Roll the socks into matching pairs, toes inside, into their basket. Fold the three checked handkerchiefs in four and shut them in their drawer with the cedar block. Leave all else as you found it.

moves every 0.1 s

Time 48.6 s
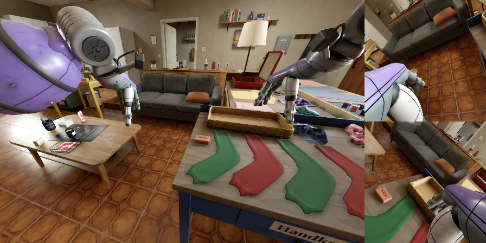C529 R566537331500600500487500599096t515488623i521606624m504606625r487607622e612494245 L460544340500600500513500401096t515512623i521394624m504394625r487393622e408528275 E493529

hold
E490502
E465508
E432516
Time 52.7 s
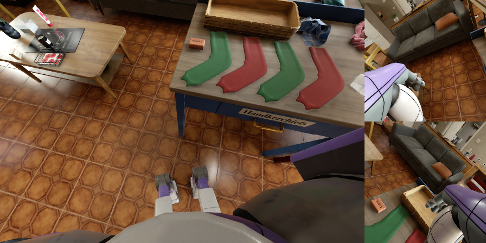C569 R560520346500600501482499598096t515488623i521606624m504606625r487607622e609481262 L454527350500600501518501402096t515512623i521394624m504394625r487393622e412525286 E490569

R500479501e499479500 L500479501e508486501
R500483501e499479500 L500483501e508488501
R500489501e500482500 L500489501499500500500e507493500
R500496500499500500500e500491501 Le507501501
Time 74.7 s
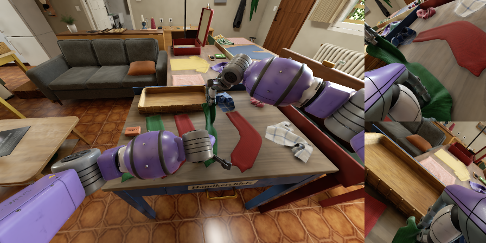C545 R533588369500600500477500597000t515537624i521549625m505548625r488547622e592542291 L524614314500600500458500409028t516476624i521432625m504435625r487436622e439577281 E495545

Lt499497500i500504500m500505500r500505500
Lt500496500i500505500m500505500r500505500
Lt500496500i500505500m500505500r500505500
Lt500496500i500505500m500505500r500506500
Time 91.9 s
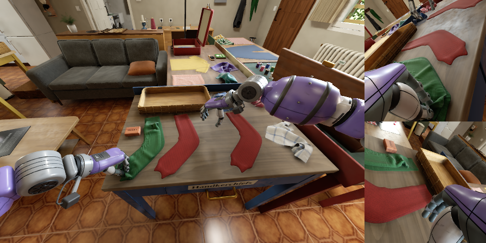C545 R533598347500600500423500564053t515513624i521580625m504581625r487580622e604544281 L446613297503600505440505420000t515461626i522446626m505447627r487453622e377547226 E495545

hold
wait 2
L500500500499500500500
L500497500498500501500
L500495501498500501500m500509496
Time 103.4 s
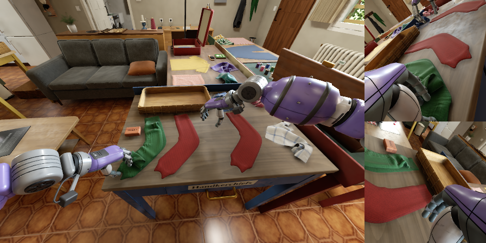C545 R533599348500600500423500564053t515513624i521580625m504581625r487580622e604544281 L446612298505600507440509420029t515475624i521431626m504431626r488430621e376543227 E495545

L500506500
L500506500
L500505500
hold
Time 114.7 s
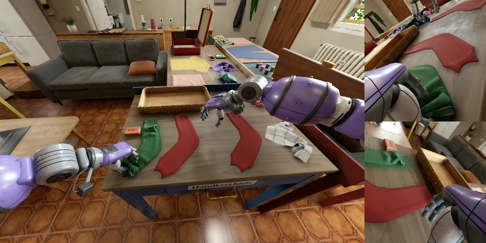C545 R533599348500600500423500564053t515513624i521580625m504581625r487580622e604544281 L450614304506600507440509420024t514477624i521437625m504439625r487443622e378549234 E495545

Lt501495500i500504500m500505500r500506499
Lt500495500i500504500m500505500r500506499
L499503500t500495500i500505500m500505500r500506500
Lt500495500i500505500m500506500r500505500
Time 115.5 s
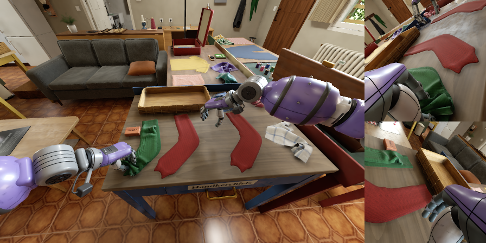C545 R533599348500600500423500564053t515513624i521580625m504581625r487580622e604544281 L450614304506599508440510421010t514472625i521446626m504448626r487452622e378548233 E495545

Lt501495499m500502499
Lt501490498i499505498m500503498
Lt502484496i499507497m500505498
Lt501496499i499503499m500505499
L500500501497499503500t501492499i499505499m500502499
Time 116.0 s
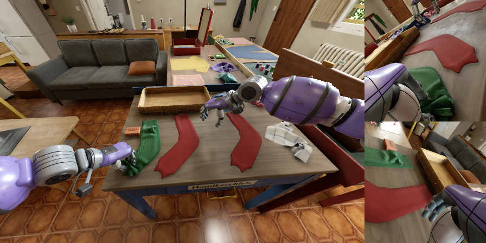C545 R533599348500600500423500564053t515513624i521580625m504581625r487580622e604544281 L450614304506599508440510421009t514471625i522447626m504448626r487452622e378548233 E495545

L500498502492499506500t502485497i499509497m501504498e503499515
L501496503490500507500t502478494i499513495m501506497
L502494503490500508500t503477493i499513495m501507497
L502493502490500508500r501501500
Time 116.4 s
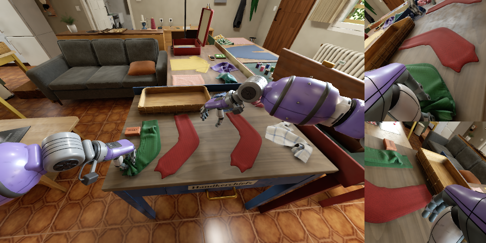C545 R533599348500600500423500564053t515513624i521580625m504581625r487580622e604544281 L450612304497600495441494420007t514470625i522449626m504448626r487452622e380549240 E495545

L502492502490500507500
L503494503489500508500t503478493i498513495m500508496
L503496505487500510500
L504497506487500510500
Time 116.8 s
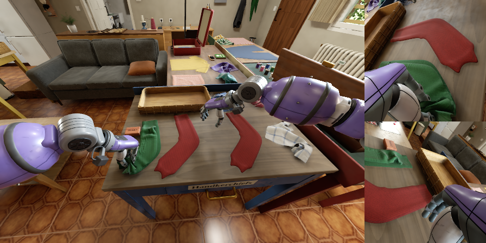C545 R533599348500600500423500564053t515513624i521580625m504581625r487580622e604544281 L451610304487597481442477422006t514470625i522449626m504448626r488452622e385550251 E495545

L504497505487500510500t503477493
L504497504487500510500i498512495
L503498504487500510500
L503498505487501510500t503476493
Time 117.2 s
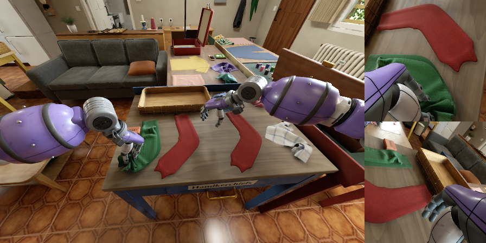C545 R533599348500600500423500564053t515513624i521580625m504581625r487580622e604544281 L452608306471587460448451430006t514470625i521450626m504449626r488452622e393551264 E495545

L504498505487501510500
L504500505487500510500
L504502506487500510500m501508497
L505504506487500510500
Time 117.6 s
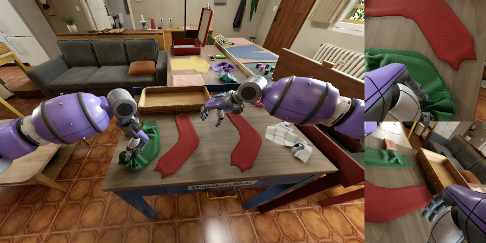C545 R533599348500600500423500564053t515513624i521580625m504581625r487580622e604544281 L453608308459572444457431442006t514470625i521450626m504449626r488452622e403551275 E495545

L505505506487500510500
L505505506487500511500m500508496e530499522
L504505505487500510500e530495521
L504506505488500509500e529494518
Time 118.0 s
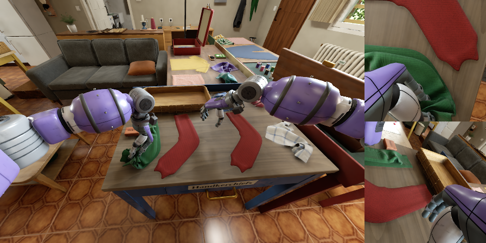C545 R533599347500600500423500564053t515513624i521580625m504581625r487580622e604544281 L455609309450553431468415458006t514471626i521450625m504449626r488452622e416550284 E495545

L503509505491500507500e527495515
L502507503495501504500
Li499512495
L500501500
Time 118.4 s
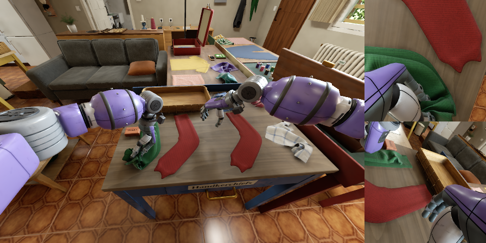C545 R533599348500600500423500564053t515513624i521580625m504581625r487580622e604544281 L455611310446542427474409466005t514471626i521450625m504450626r488452622e423550288 E495545

hold
Li498512495
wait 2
Lt502482494i500505497m500501498r499495500
L500500501t502496498i501490501m500488500r499482502
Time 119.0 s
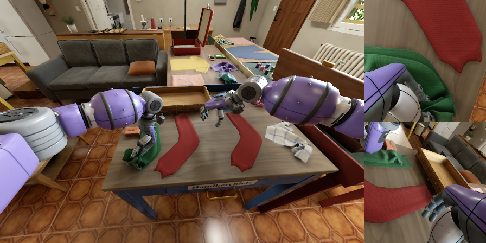C545 R533599348500600500423500564053t515513624i521580625m504581625r487580622e604544281 L455611311446543428474410466006t514471626i520450625m504450626r488452622e423550288 E495545

L501499501t501506499i501481501m500482500r499479501
Lt501509499i500479499m500477500r500479500
L501502501499500501500t500511499i500483498m500477500r501489498
L501503502t500506500i500492499m500477501r501492498
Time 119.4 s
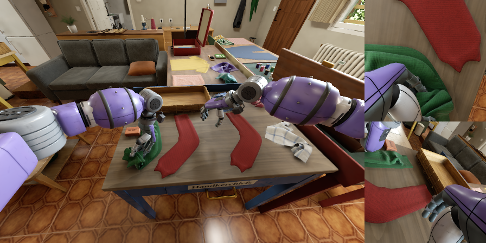C545 R533599348500600500423500564053t515513624i521580625m504581625r487580622e604544281 L455609311446544428474410465024t515476624i521432625m504441624r487432622e423549289 E495545

L502503503499500500500t500502500m500477500r501493499
L503503504t500499500i500497501m500477501
L504502504499500499500m500478501r500496500
L504501505t500499500m500479501
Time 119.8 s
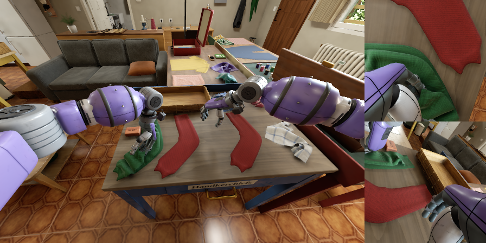C545 R533599348500600500423500564053t515513624i521580625m504581625r487580622e604544281 L457608313447546429473411463036t515479624i521426625m504430623r488425621e423548289 E495545

L504501505499500500500i500501500m499481501
L504500505499500500500m499483502r500502501
L503499505500500499500
L503498504i500501500m500487503r500503500
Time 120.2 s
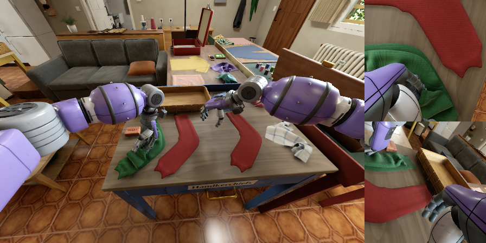C545 R533599348500600500423500564053t515513624i521580625m504581625r487580622e604544281 L458607314447547429472412462039t515479624i521427625m504423624r488425622e425547290 E495545

L502495503504500497500
L502492501508501494500m500493502
L500490500510500492500m500497501
L500490500510500492500m500506500
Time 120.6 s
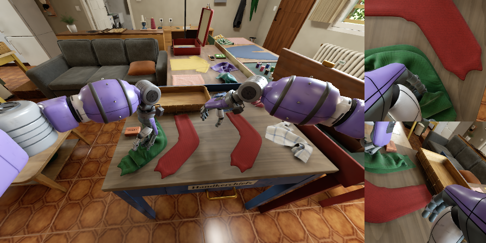C545 R533599348500600500423500564053t515513624i521580625m504581625r487580622e604544281 L459604315451558435466418453043t515479624i521427625m504413627r488427621e419545287 E495545

L500489500510500492500m500512499
L500489499510500492500m500512499
L497492497511500491500m500508499
L495495495512500490500
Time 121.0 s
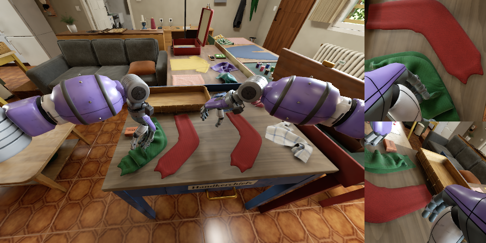C545 R533599347500600500423500564053t515513624i521580625m504581625r487580622e604544281 L459600315459573446456432441037t515479624i521427625m504426626r488427621e409544282 E495545

L495496494512500490500e472497479
L496496494512499490500
L495496494512500491500
L495497494513500491500
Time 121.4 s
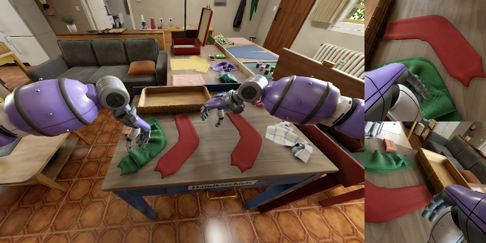C545 R533598347500600500423500564053t515513624i521580625m504581625r487580622e604544281 L457599313471587461448451430037t515479624i521427625m504427625r488427621e397543272 E495545

L495497493513500490500
L495496493513500490500
L495497493512500490500
L495497494512500490500
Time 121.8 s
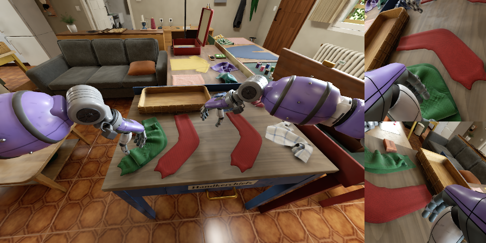C545 R533598347500600500423500564053t515513624i521580625m504581625r487580622e604544281 L456598311484597479442474423037t515479624i521427625m504427625r488427621e388544259 E495545

L497498496508500494500
hold
hold
L494508492503503497500t500503500i500497500m500497500r500497500
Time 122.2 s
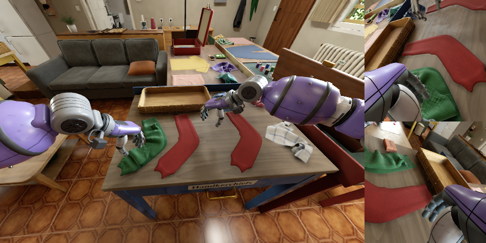C545 R533598347500600500423500564053t515513624i521580625m504581625r487580622e604544281 L455597310489599487441483421037t515479624i521427625m504427625r488427621e385544254 E495545

L488515483507506493500r500496500
L484518479509507492500t500503500i500497500
L486517481508506493500
L491515488505504495500
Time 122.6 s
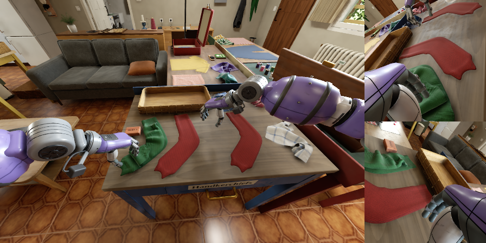C545 R533598348500600500423500564053t515513624i521580625m504581625r487580622e604544281 L451603304498600497434496425042t515482624i521424625m504424625r488423621e379543238 E495545

L495515494503501497500
L497515497502500498500
L498513497
L498510498501500499500
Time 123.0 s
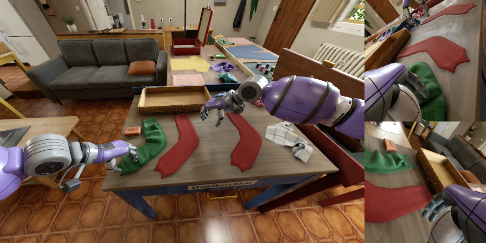C545 R533598347500600500423500564053t515513624i521580625m504581625r487580622e604544281 L449610301502600502432503427043t515482624i521424625m504424625r488423621e378544234 E495545

L499507499
L500506500
L500506500
L500506500
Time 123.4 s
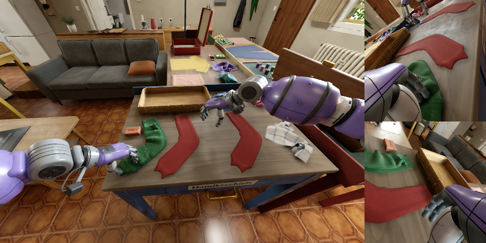C545 R533598347500600500423500564053t515513624i521580625m504581625r487580622e604544281 L448613301503600503432504427043t515482624i521424625m504424625r488423621e378545234 E495545

L500505500
L500503500
hold
hold
Lt500495500i500505500m500505500r500504500
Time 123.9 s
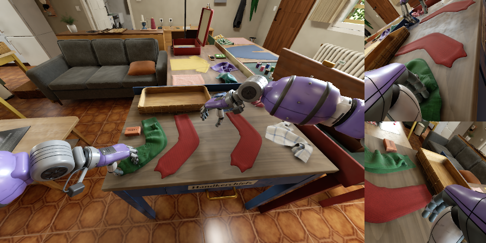C545 R533598347500600500423500564053t515513624i521580625m504581625r487580622e604544281 L448614301503600503432504427043t515482624i521424625m504424625r488423621e378545234 E495545

hold
Li500505500m500505500r500504500
Lt500496500i500505500m500505500r500504500
Lt500496500i500505500m500505500r500504500
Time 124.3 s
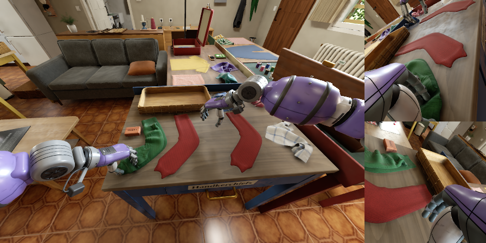C545 R533598347500600500423500564053t515513624i521580625m504581625r487580622e604544281 L448614301503600503432504427032t515478624i521431625m504431625r488429621e378545234 E495545

Li500505500m500505500r500504500
Lt500496500i500505500m500505500r500504500
Lt500496500i500505500m500505500r500504500
Lt500496500i500505500m500505500r500504500
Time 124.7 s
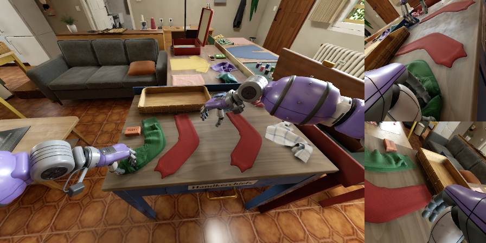C545 R533598347500600500423500564053t515513624i521580625m504581625r487580622e604544281 L448614301503600503432504427024t515475624i521436625m504436626r488433621e378545234 E495545

Lt500496500i500505500m500506500r500504500
Lt500495500i500505500m500506500r500504500
Li500506500m500506500r500504500
Lt500495500i500506500m500506500r500504500
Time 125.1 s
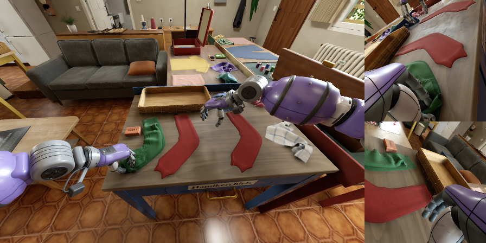C545 R533598347500600500423500564053t515513624i521580625m504581625r487580622e604544281 L448614301503600503432504427013t515470624i521442626m504442626r488438621e378545234 E495545

Lt500495500i500506500m500506500r500504500
Lt500495500i500506500m500506500r500504500
Lt500495500i500506499m500506499r500504500
Lt500495500i500507498m500506499r500504500
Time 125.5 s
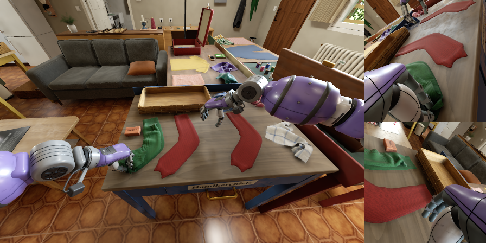C545 R533598347500600500423500564053t515513624i521580625m504581625r487580622e604544281 L448614301503600503432504427002t514466625i521448626m504449626r488443621e378545234 E495545

Lt501494500r500504500
Lt501493500m500503500r500504500
L500502500t501496499i499501500m500501500r500505500
Lt501489496i499506498m501504498r500506500
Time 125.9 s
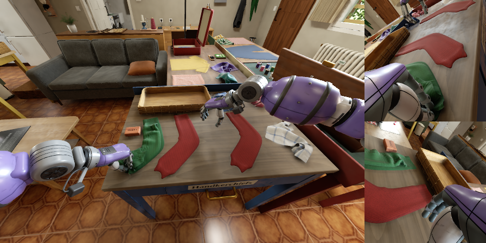C545 R533598347500600500423500564053t515513624i521580625m504581625r487580622e604544281 L448614301503600503432504427000t514464626i521450626m504452626r488449621e378545234 E495545

Lt502482493i499510496m501506497
Lt502478492i499512495m501507497
hold
hold
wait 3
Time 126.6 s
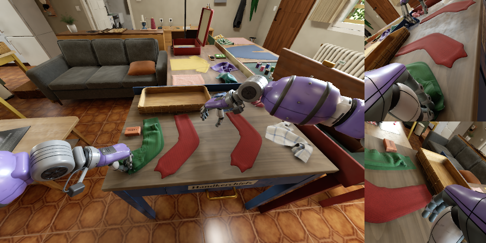C545 R533598347500600500423500564053t515513624i521580625m504581625r487580622e604544281 L448614301503600503432504427000t515463625i523451625m504453626r488453621e378545234 E495545

L501498501496500504500
L502494502492500507500
L502491502491500508500
L502490502491500508500e506497521
